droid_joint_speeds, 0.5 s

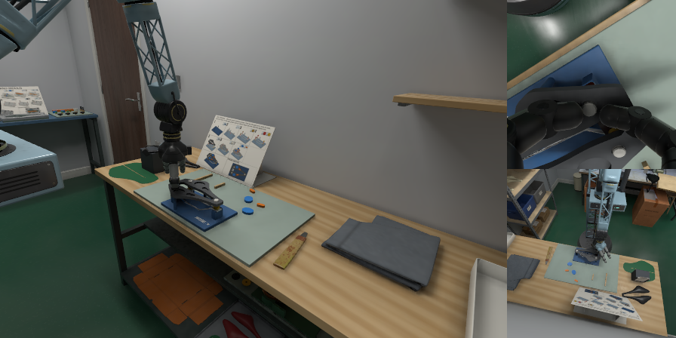R joints 0 39 -1 127 2 15 -51, 562 -5 93, -1 0 -100, 66 75 0, 15, tips 0 -20 158, 30 124 157, 0 18 160, -30 124 157. Torso joints 583. Base. Camera -36 -726 514, 79 50 -36, 55 -84 4

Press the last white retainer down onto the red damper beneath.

[0.04, -0.04, 0.01, 0.04, -0.01, 0.00, -0.03, 0.90, 0.000, 0.000, 0.000, 0.000, 0.002, 0.000, 0.000, 0.000, 0.000, 0.000, 0.000, 0.000, 0.000, 0.000, 0.000, 0.000]
